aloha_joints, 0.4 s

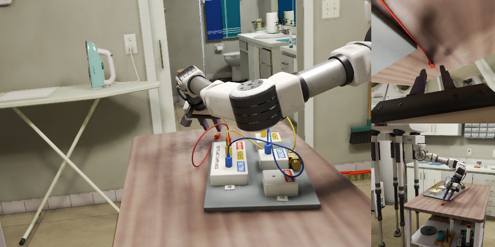R joints -21 77 90 100 78 65 46, 615 -371 46, -30 -51 -81, 86 -50 0, 33. Torso joints 559. Base. Camera 762 861 420, -5 -96 -27, -99 8 -9
[-0.360, 1.343, 1.575, 1.746, 1.353, 1.140, 0.808, 0.30, 0.559, 0.000, 0.000, 0.000]

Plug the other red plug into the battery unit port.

[-0.354, 1.333, 1.587, 1.762, 1.378, 1.106, 0.770, 0.30, 0.559, 0.000, 0.000, 0.000]
